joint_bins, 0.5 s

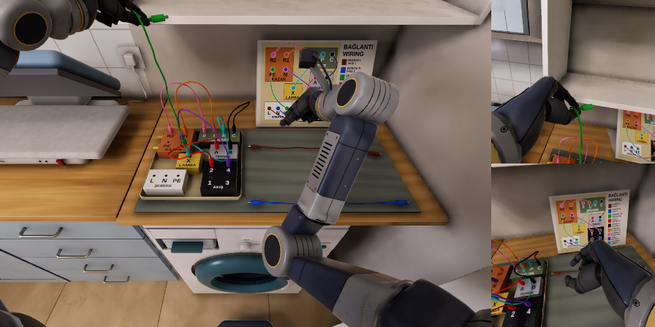R joints -30 52 31 105 -11 -100 28, 574 -103 1114, 27 56 -79, 90 -43 1, 12, tips 15 28 124, 15 67 126, 6 44 74, -10 40 66, -21 39 60. L joints 56 94 -58 92 59 -52 78, 639 217 1315, 60 -55 -58, -80 -44 -41, 0, tips 17 -38 125, 17 -50 125, 6 -45 66, -10 -42 58, -22 -41 53. Torso joints 594. Base. Head 0 48. Camera 113 2 1453, 67 0 -75, 0 -100 0

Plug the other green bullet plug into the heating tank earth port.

128 128 128 128 128 128 128 34 128 128 128 128 128 128 128 128 128 128 128 128 128 128 128 128 128 128 128 128 128 128 0 128 128 128 128 128 128 128 128 128 128 128 128 128 128 128 128 128 128 128 128 128
